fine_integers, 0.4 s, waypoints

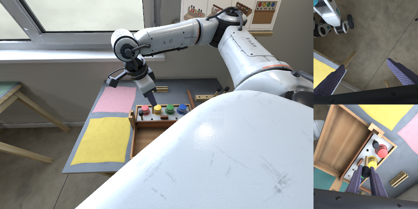R 377 -249 194, -7 -26 -96, 97 -25 0, 23. L 341 372 262, 0 0 -100, 0 100 0, 128. Base. Head -42 50. Camera 127 -51 552, 48 -43 -77, -67 -74 0
37693,-24897,19438,23388,18173,-3180,2270,34074,37168,26167,-6,31415,13,12800,0,0,0,-7331,8742

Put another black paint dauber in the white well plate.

38004,-24223,16290,23513,18111,-3087,1861,34073,37135,26188,-6,31414,1,12800,13,7,3,-7326,8741
